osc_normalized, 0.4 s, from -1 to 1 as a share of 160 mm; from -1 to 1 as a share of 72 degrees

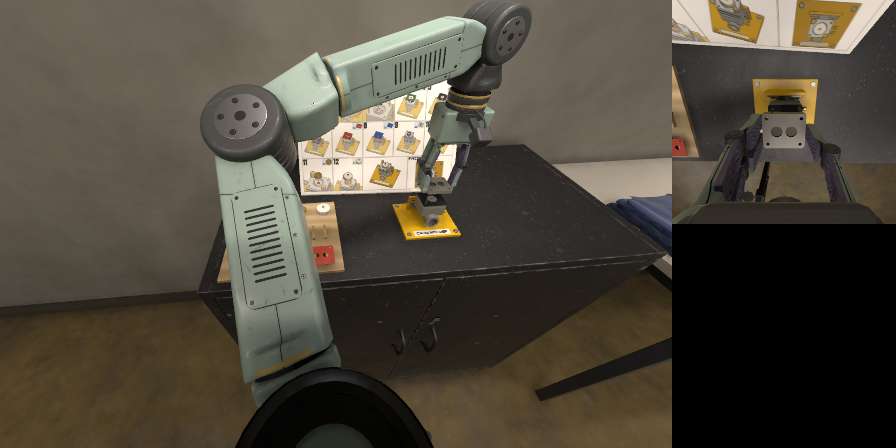R 667 -224 122, 0 1 -100, 8 -100 -1, 54. Camera 237 -1 422, 71 -1 -71, -2 -100 0

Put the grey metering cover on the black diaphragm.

[0.001, -0.010, -0.071, 0.000, 0.000, 0.000, 0.16]
